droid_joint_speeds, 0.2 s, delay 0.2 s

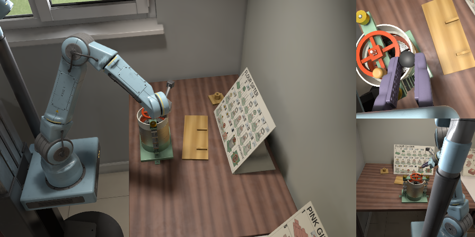R joints -37 25 -53 117 51 86 27, 518 106 275, 23 71 -66, 95 -31 0, 18. Torso joints 514. Camera 468 -950 1153, 6 74 -67, 99 -12 -4

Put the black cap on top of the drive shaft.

[-0.22, -0.03, 0.00, 0.25, 0.14, -0.12, -0.18, 1.00, 0.001]
